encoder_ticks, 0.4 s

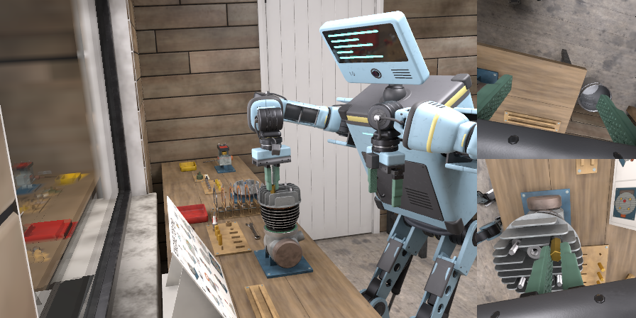R joints 134 29 -100 95 105 -88 166, 517 -121 278, 0 0 -100, 98 -20 0, 12. L joints 125 51 -79 126 105 -100 57, 389 205 302, 0 -1 -100, 34 94 -1, 110. Torso joints 404. Base. Camera 1253 959 672, -49 -84 -23, -86 51 -6
3573,2374,914,3126,3240,1051,3935,12,3470,2630,1151,3480,3242,906,2697,110,404,0,0,2048

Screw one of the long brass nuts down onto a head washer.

3572,2374,916,3126,3239,1050,3925,27,3470,2630,1151,3480,3242,906,2697,110,404,0,0,2048
